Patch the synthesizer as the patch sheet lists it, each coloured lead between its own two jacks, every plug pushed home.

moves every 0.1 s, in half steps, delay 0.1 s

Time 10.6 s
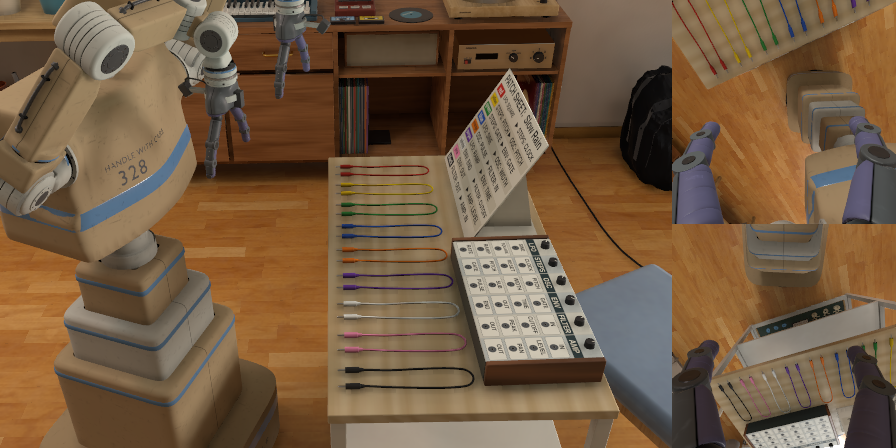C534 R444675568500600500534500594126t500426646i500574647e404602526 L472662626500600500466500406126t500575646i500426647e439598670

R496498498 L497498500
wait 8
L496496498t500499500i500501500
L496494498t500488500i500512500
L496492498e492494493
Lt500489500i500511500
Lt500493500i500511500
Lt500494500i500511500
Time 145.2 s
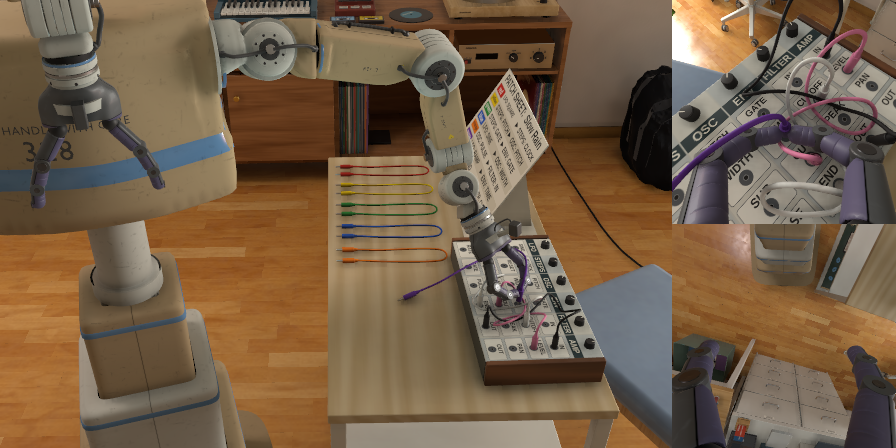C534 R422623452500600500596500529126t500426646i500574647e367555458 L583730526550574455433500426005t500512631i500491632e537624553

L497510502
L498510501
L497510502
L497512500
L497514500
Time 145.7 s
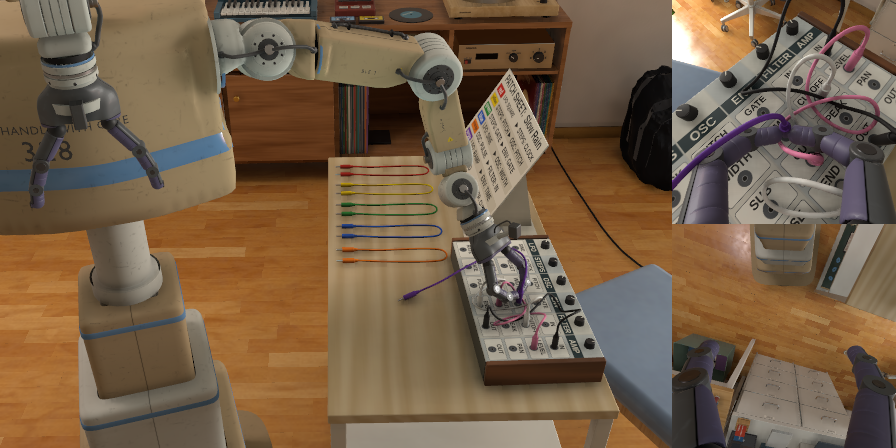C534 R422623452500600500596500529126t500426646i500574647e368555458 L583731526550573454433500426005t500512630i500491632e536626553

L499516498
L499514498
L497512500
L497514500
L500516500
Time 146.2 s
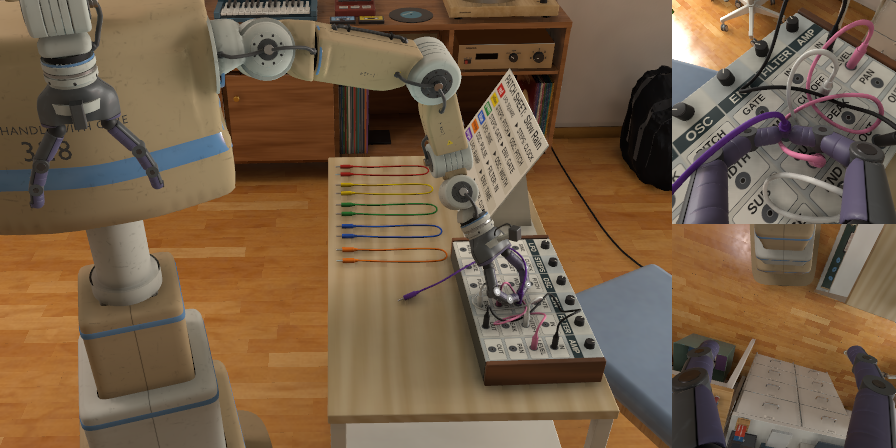C534 R422623452500600500596500529126t500426646i500574647e368556458 L583732525550573454433500426005t500512630i500491631e536627552

L498518501
L499518498
hold
hold
hold
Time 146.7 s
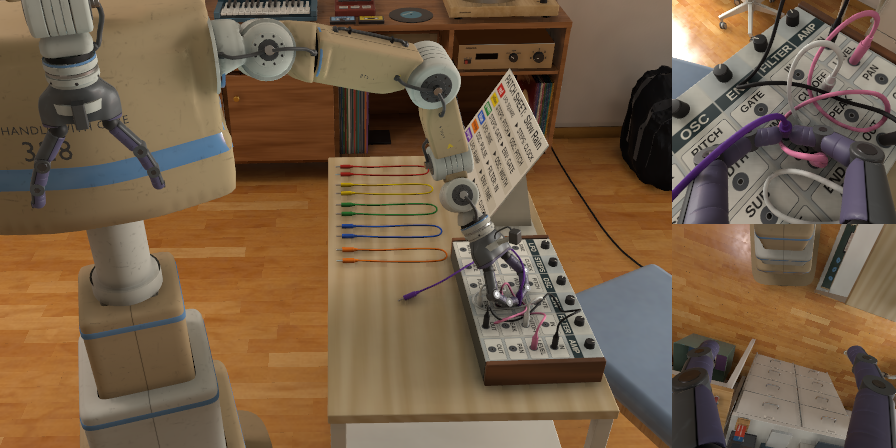C534 R422623452500600500596500529126t500426646i500574647e368556458 L583734526549574454433500426005t500512631i500491631e536629552

L499508498
L499510498
L499512498
hold
hold
L499506498t500481486i500528478
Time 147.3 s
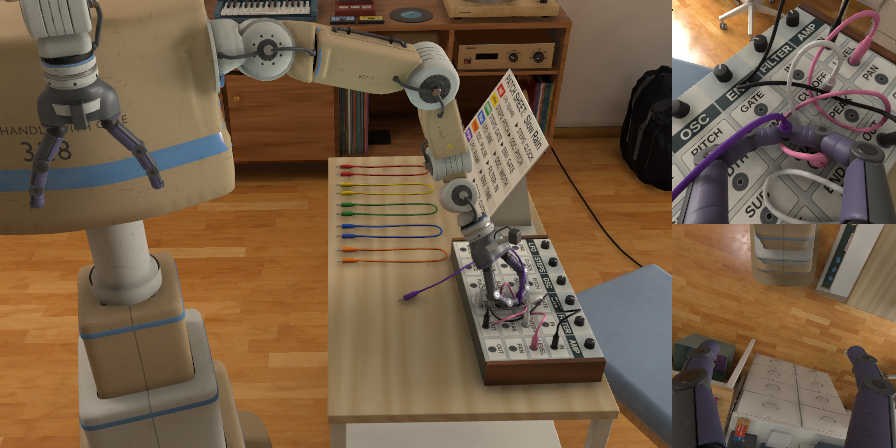C534 R422623452500600500596500529126t500426646i500574647e368556458 L583734526550574454433500426005t500512631i500491631e536629552

L499498498t500490492i500515489
Lt500501498i500499497
L499498498t500505500i500492500
L497496500t500505500i500491500
Lt500505501i500490502
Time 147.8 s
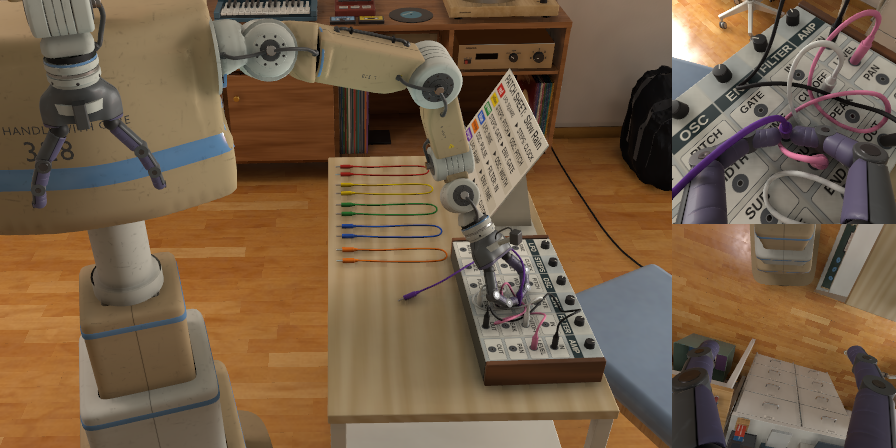C534 R422623452500600500596500529126t500426646i500574647e367555458 L583734525549574455432500426013t500516630i500486630e536628552

Li500493501
Li500499500
hold
L497496500500498497500t500508500i500496500
L497492500500492497500t500520501i500485501
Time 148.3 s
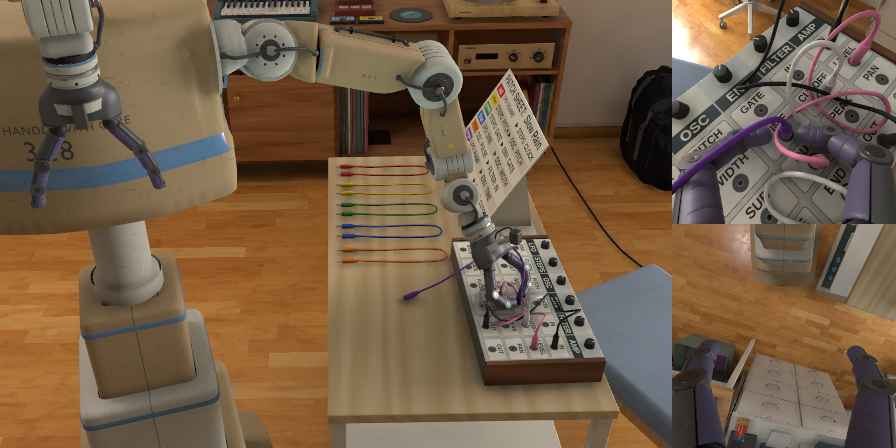C534 R422623452500600500596500529126t500426646i500574647e367555458 L583734525550574455433500426022t500520630i500481630e536628552

L496486501499482498500t500521501i500486502
L493476501499470498500t500517500
L493466501502460499500t500504500
L493456501501454502500t500496501i500498500
L492448499500454503500t500493501
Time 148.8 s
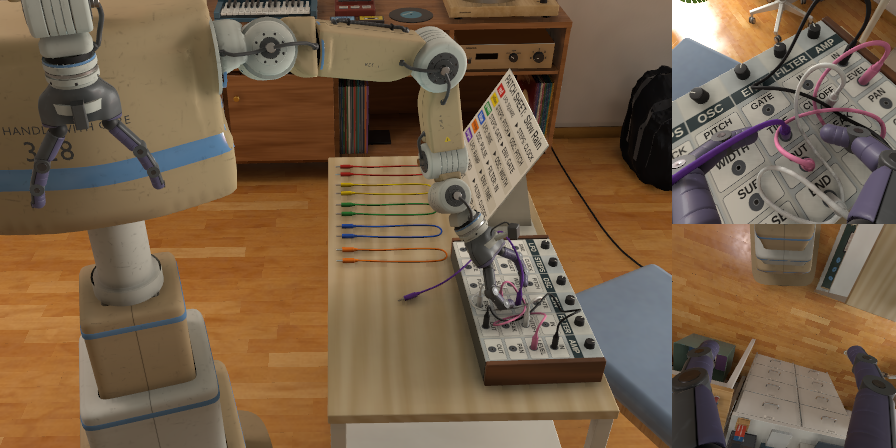C534 R422623452500600500596500529126t500426646i500574647e367555458 L582728526561574472458500409055t500539631i500468632e537619554

L487444500501456504500
L481438502502458509500t500497500
L462436510503466516500e489448537
L438442519502472524500e483452542
L413454529499478534500
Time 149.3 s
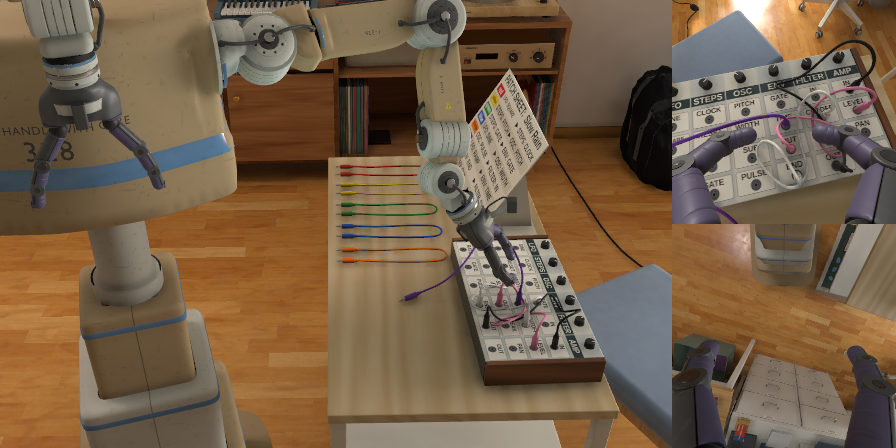C534 R422623452500600500596500529126t500426646i500574647e367555458 L574713528558581493491498400050t500534632i500467632e535604562

L396462537500484541500
L386472540499488544500
L383486540498488545500t500495498i500506498
L391512536499486547500t500489498i500512498
L402538535499484550500
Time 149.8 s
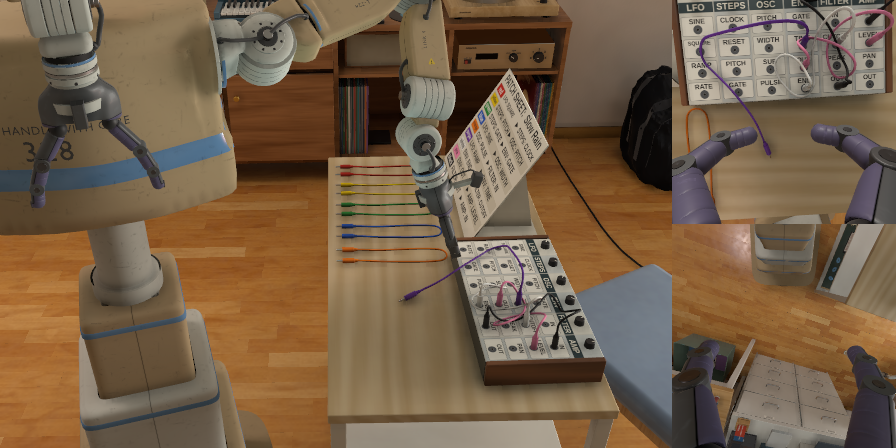C534 R422623452500600500596500529126t500426646i500574647e367555458 L545709537525597498505496400041t500529630i500472631e529593570

L422568527499486550500t500492500i500512500
L444586519498488548500t500496500i500505500
L458584515498488542500i500505500
L467570513498490532500
L476548509498494522500t500498500
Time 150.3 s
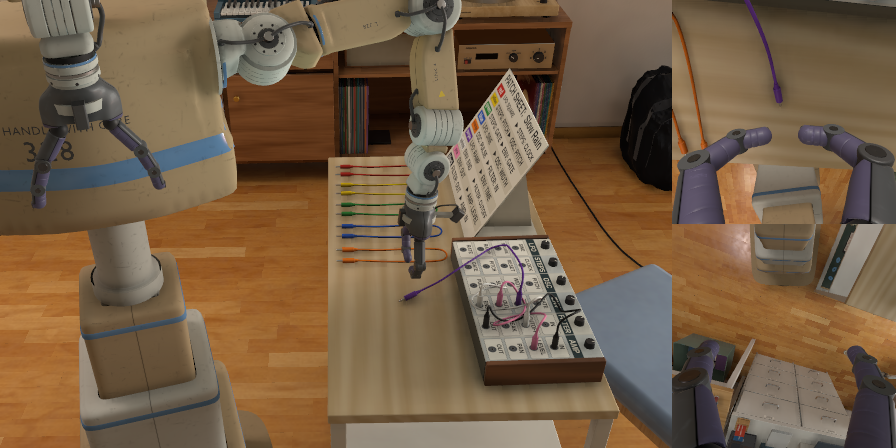C534 R423623452500600500596500529126t500426646i500574647e367556458 L530729542485599497518499402022t500521630i500482631e535606562

L485530507498496514500t500497500
L493514503t500500499i500502499
Lt500496497i500509496
L497496502500500500500t500499499i500503499
Lt500495498i500507497
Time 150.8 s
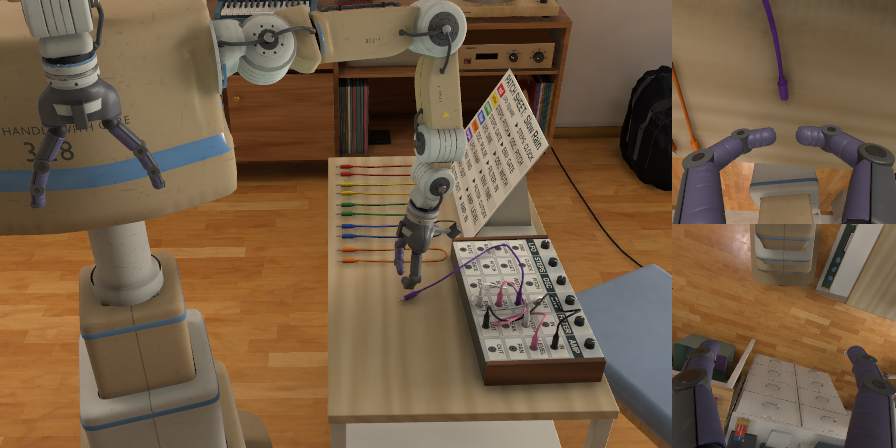C534 R422623452500600500596500529126t500426646i500574647e367555458 L528734543479598496520500402012t500517628i500488628e536610559

L498498501t500500502i500495502
L504506502498498507500
L511514504497496515500
L519524505496494524500
L523532507494492528500i500499501
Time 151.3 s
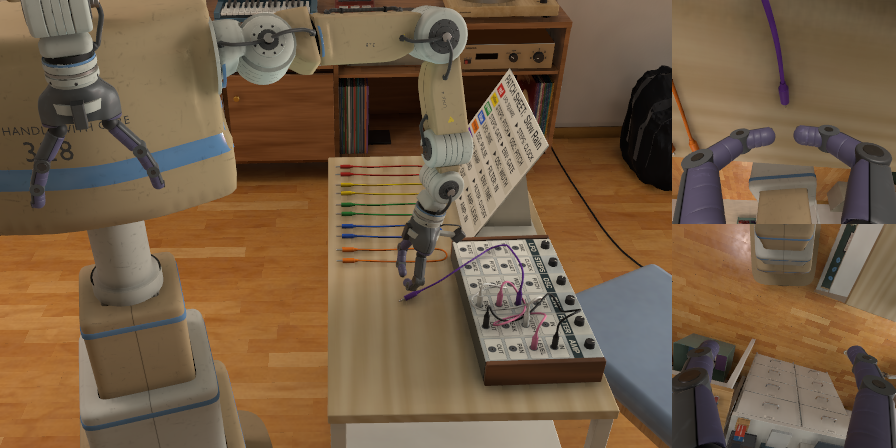C534 R422623452500600500596500529126t500426646i500574647e367555458 L530737544469595493522500402017t500517630i500484630e537615555

L517536505495494519500
L507536502498496510500
L501528502
L497518502500500500500
L497508502
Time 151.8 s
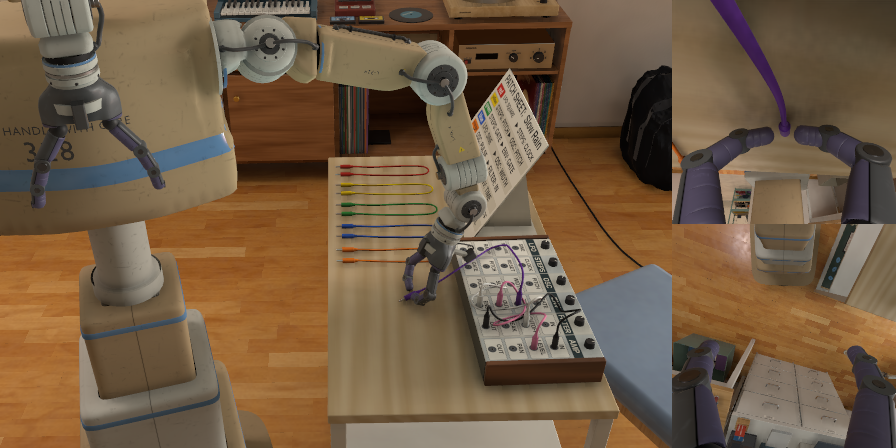C534 R422623452500600500596500529126t500426646i500574647e367555458 L532746544459591490525500403017t500517630i500483631e537627549

hold
hold
Lt500495500i500505500
hold
Lt500495500i500505500
Lt500497500i500505500
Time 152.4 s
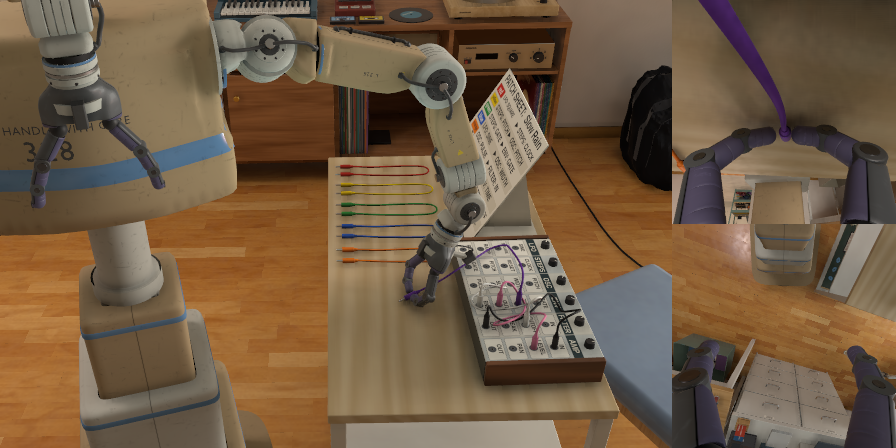C534 R422623452500600500596500529126t500426646i500574647e367555458 L532747544459591490525500403010t500513630i500487631e537628549

Lt500501499i500501499
Lt500495495i500512492
Lt500487490i500521484
Lt500482487i500526479
Lt500483488
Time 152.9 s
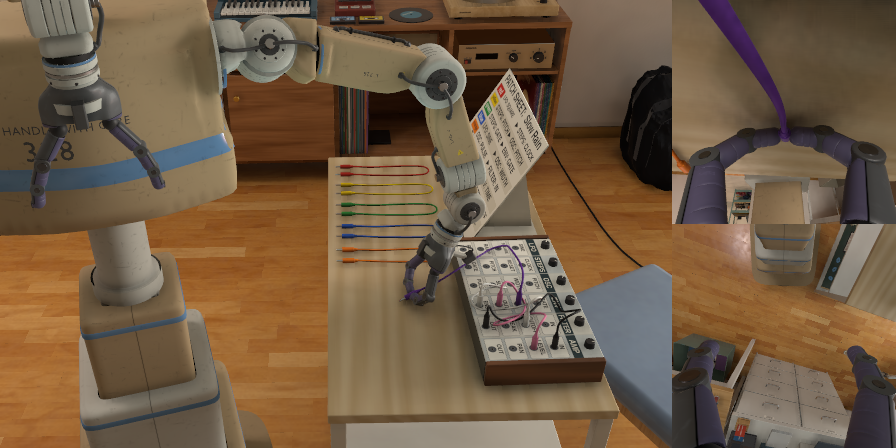C534 R422623452500600500596500529126t500426646i500574647e367555458 L532747544459591490525500403006t500512629i500490629e537628549

Lt500482488i500527480
hold
hold
Li500527479
L497494500
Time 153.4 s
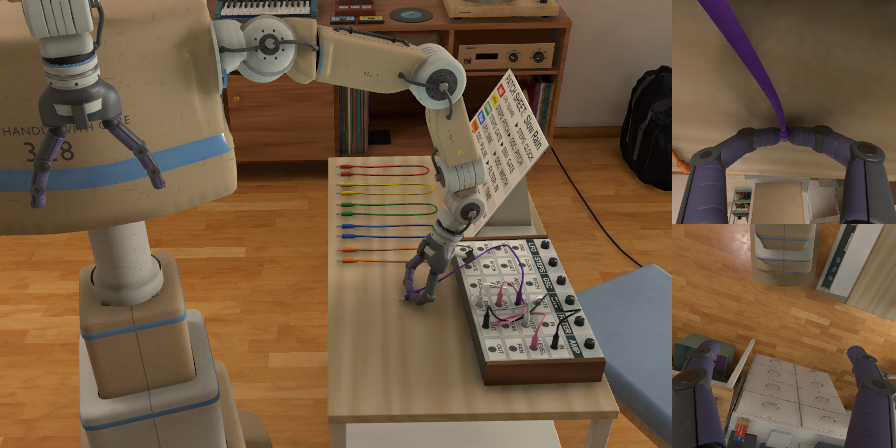C534 R422623452500600500596500529126t500426646i500574647e367555458 L532747544459591490525500403005t500512629i500490630e537628549

L498478501501500492500
L501460502503502485500
L509444508504502479500
L518432516505502471500
L535420528507504461500e481416566
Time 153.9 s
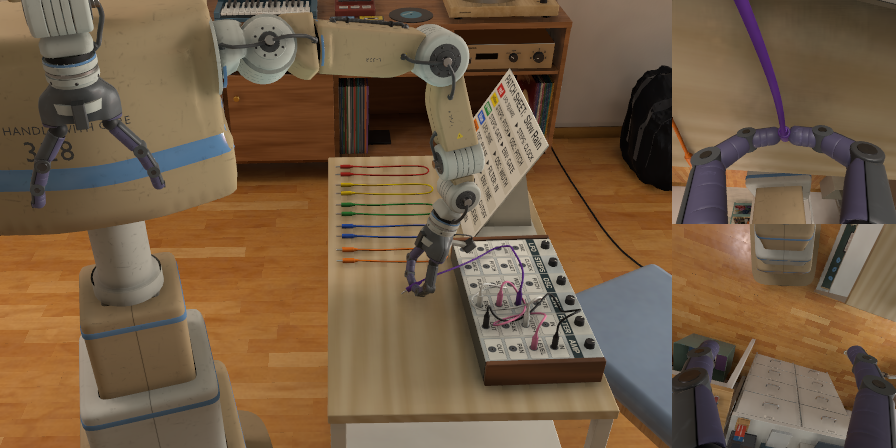C534 R422623452500600500596500529126t500426646i500574647e367555458 L535738545471595492524499403005t500512629i500490630e537613557

L550414537509504457500
L555414540509504454500
L557418542510506451500
L558434541510506451500
L556454537508504453500
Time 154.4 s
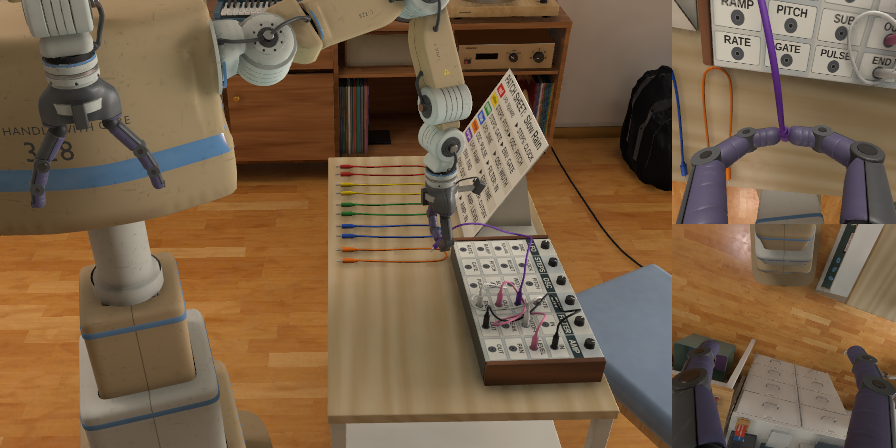C534 R422623452500600500596500529126t500426646i500574647e367556458 L550716555513599501519498402005t500512629i500490630e528593572

L557470539508504453500
L554482539510504451500
L553492537510504451500e507528502
L550500537508504453500e520544487
L545512533507502458500e537560457
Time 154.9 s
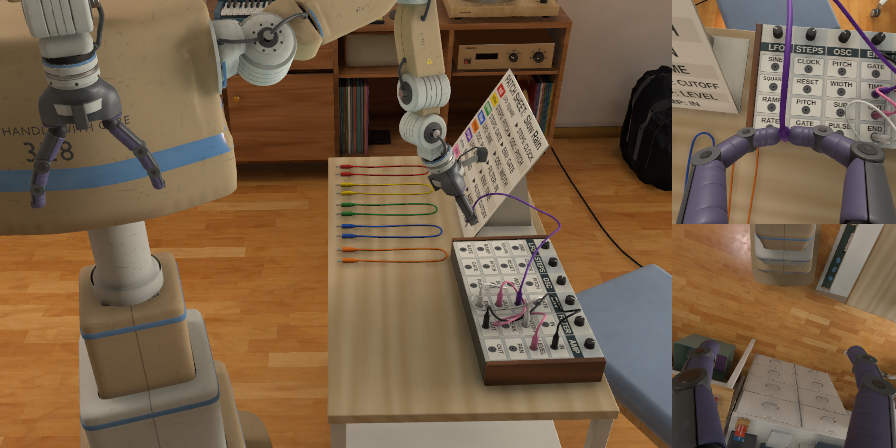C534 R422623452500600500596500529126t500426646i500574647e367555458 L566711566554584507515499401005t500512629i500490630e528596573

L537522527505502465500e544576439
L524538517504502476500e538582436
L509548508503502488500e526578443
L501544504
L497532502
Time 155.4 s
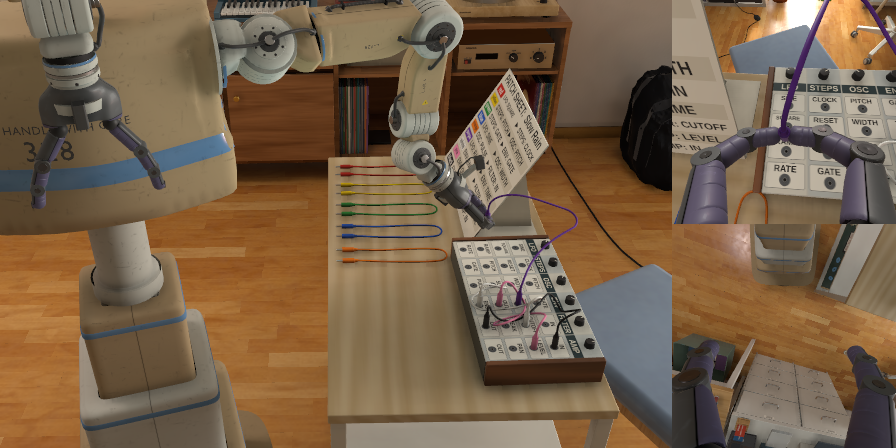C534 R422623452500600500596500529126t500426646i500574647e367555458 L574720571571569510513500401005t500512629i500490630e536614559

L496516501
hold
hold
hold
hold
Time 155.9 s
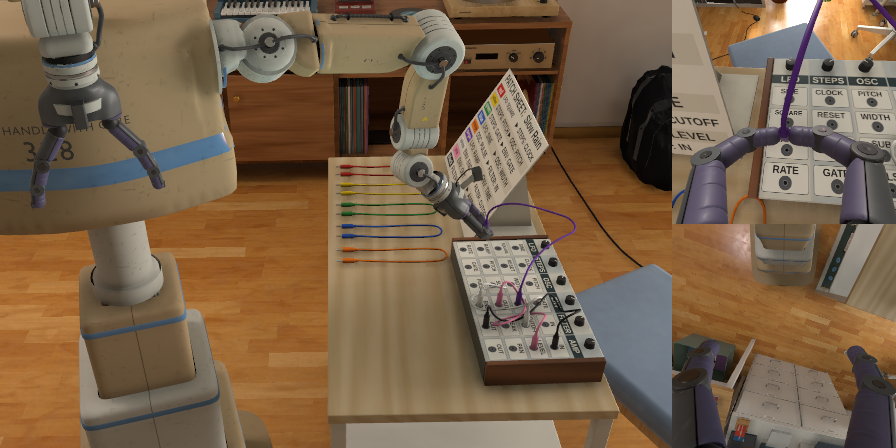C534 R422623452500600500596500529126t500426646i500574647e367555458 L574723571572569510513500401005t500512629i500490630e537617557

hold
hold
L492506499499500506500
L488516497499500511500
L489520499500500510500
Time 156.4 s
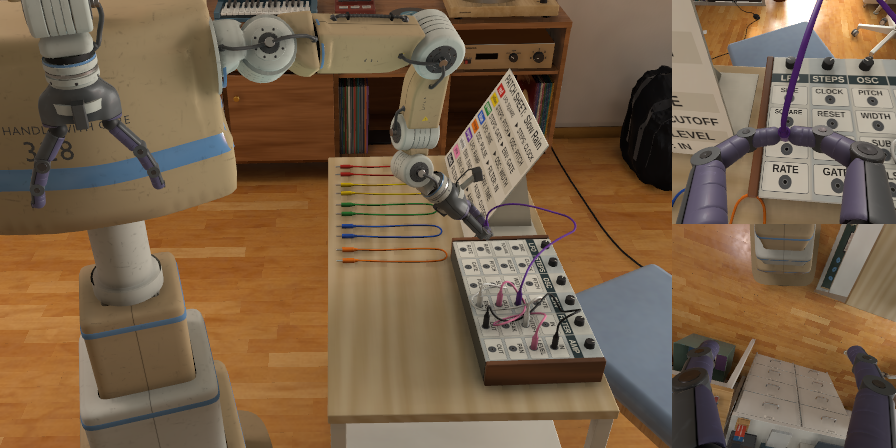C534 R422623452500600500596500529126t500426646i500574647e367555458 L573725571570571510513501401005t500512629i500490630e537617557

L492520499501500507500
L494516499
L496512501
L497508502
L498504501e497508502
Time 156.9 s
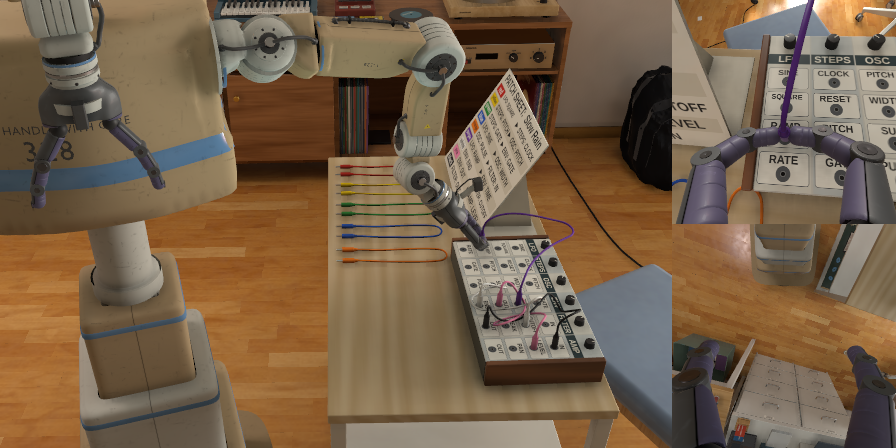C534 R422623452500600500596500529126t500426646i500574647e367555458 L572730570566574510513501401005t500512629i500490630e537620555

L497502500
hold
hold
L497506500
L497510500
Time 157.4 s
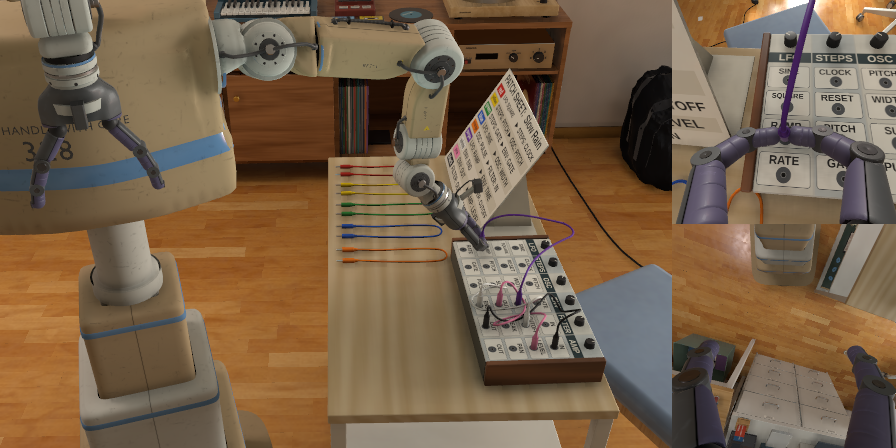C534 R422623452500600500596500529126t500426646i500574647e368555458 L572731570567574510513502401005t500511629i500490630e537621556

L497512500
L497508500
L497510500
L496512501
L496512501
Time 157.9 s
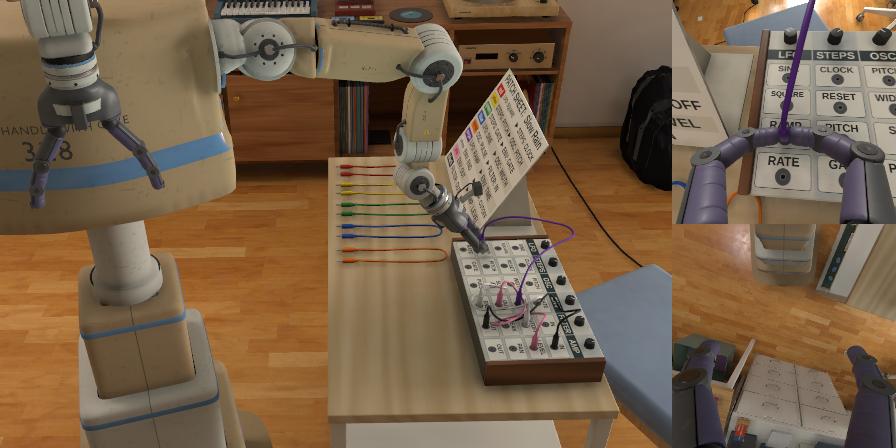C534 R422623452500600500596500529126t500426646i500574647e368555458 L573732570567574510513502401005t500511629i500489630e536623555

L497512500
L497514500
L497516500
L497516500
L497510500
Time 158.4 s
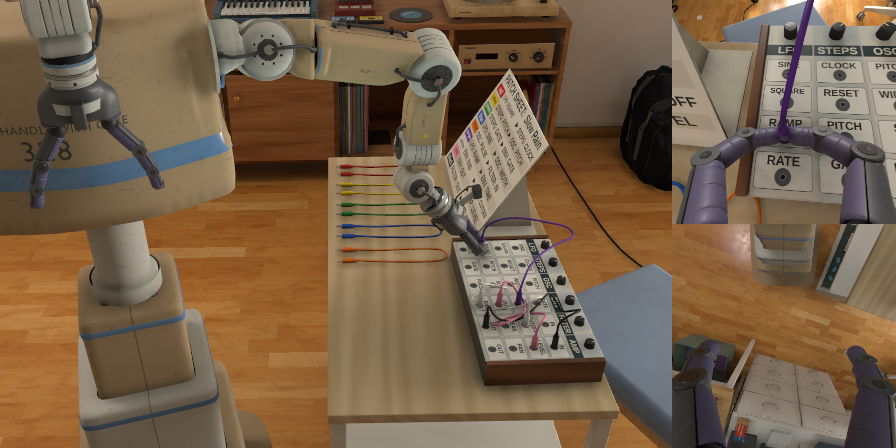C534 R422623452500600500596500529126t500426646i500574647e368556458 L572734570567574510513502401005t500511629i500489630e536625554

hold
hold
hold
L497504500t500491495i500516491
L497498500t500500501i500501500
L497496500t500502500i500498500
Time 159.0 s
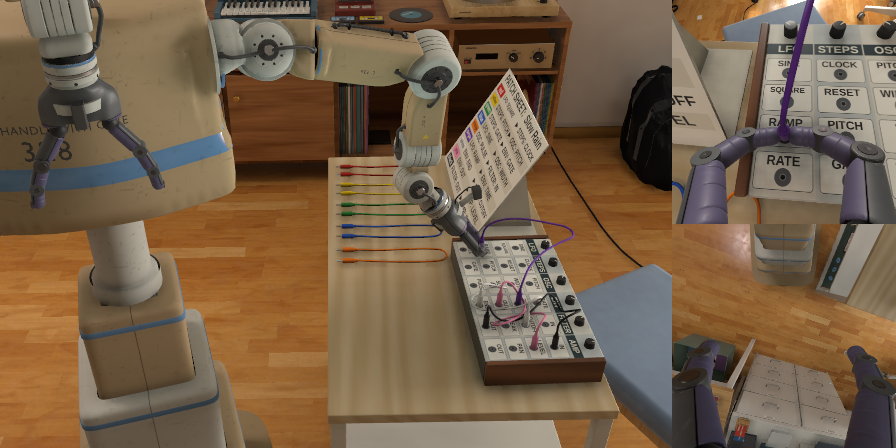C534 R422623452500600500596500529126t500426646i500574647e368556458 L572734570566574510513502401005t500512629i500490630e536624554

Lt500504500i500496500
Lt500505500i500496500
hold
Lt500501500i500497500
hold
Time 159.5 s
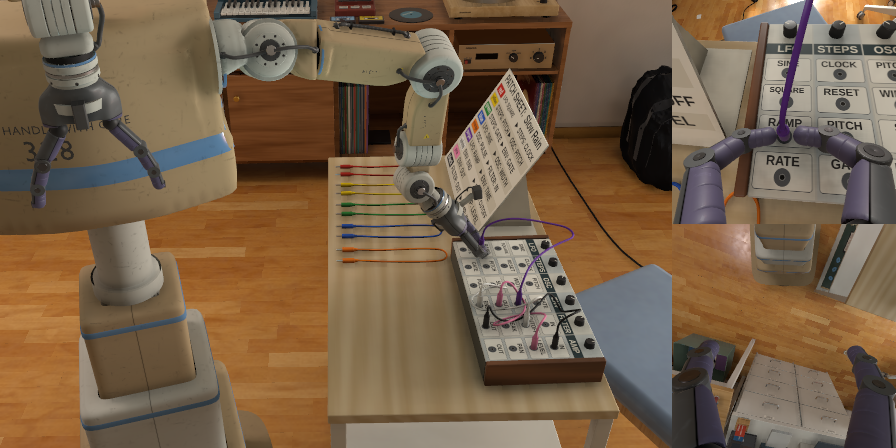C534 R422623452500600500596500529126t500426646i500574647e367555458 L572734570566574510513501401016t500517629i500485630e536624554

L498494501t500504500i500494500
L498478501500500503500t500516501i500483501
L498458501498500504500t500516502i500484502
L498442501499500506500t500512502
L497434502499500506500
L491436502499502508500
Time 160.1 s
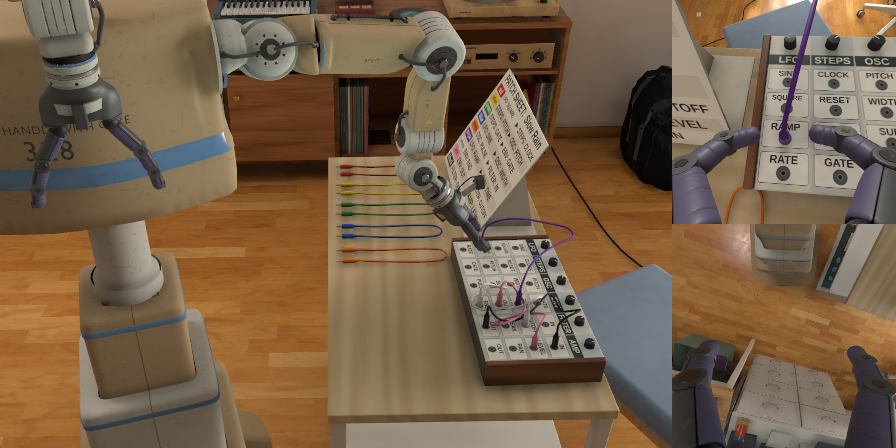C534 R422623452500600500596500529126t500426646i500574647e367555458 L572725570564576510513502401048t500533631i500469632e536611559

L480438503498502514500i500499500
L453444505497502525500
L422452508496502537500
L399460509495502545500
L386466512496502549500
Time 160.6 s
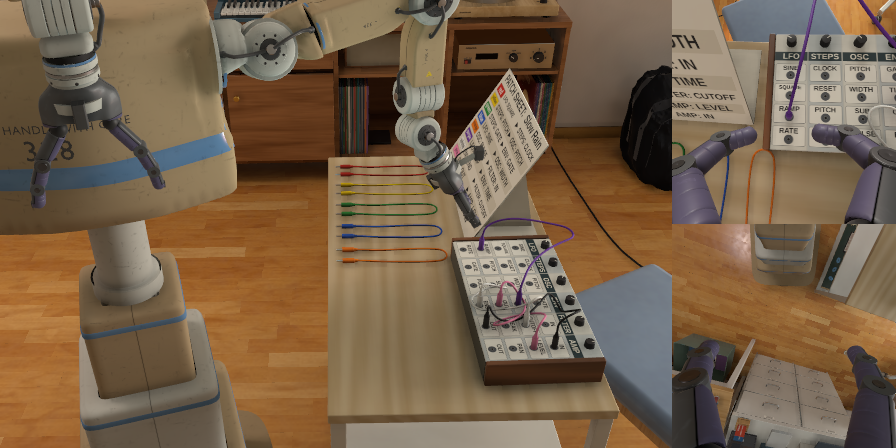C534 R422623452500600500596500529126t500426646i500574647e367555458 L560711571546589507511502401050t500534632i500467632e531589564

L381476511496504552500
L383488511496504552500t500494499i500506499e489470496
L389506512494502553500t500488499i500512499e500498497
L399526512494502553500t500489499
L413548510496504552500i500512499
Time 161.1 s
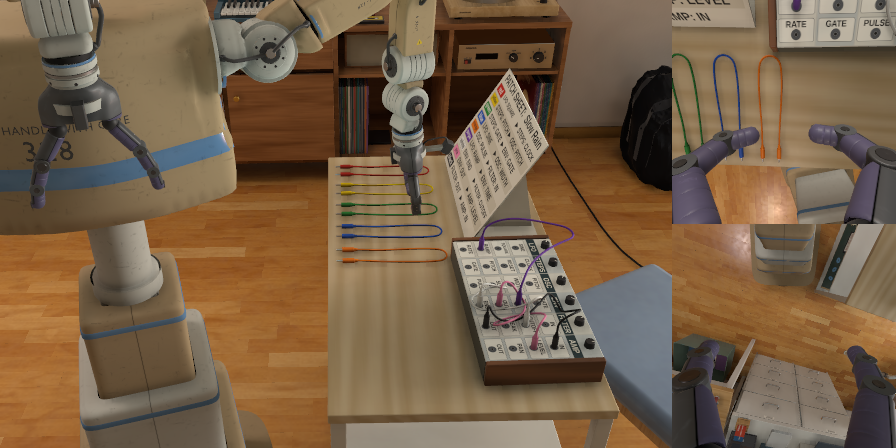C534 R422623452500600500596500529126t500426646i500574647e367555458 L529709573501600502507502400035t500526631i500474631e530584563

L423566510497504551500t500497499i500506499
L429574508497502551500i500505500
L434570507498502548500t500499500i500502500
L441562506497502544500t500498500
L451550506496502534500t500496500
